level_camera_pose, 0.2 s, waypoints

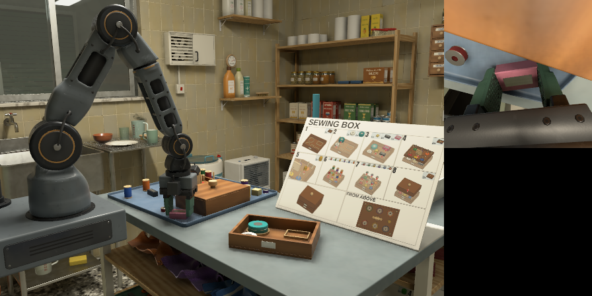R -128 356 1046, 0 100 0, 97 0 -23, 49. Base. Camera 381, 0 17 99, 100 2 0
R468589512500600500597500477049 B500500500

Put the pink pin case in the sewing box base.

R468583511500600500597500477046
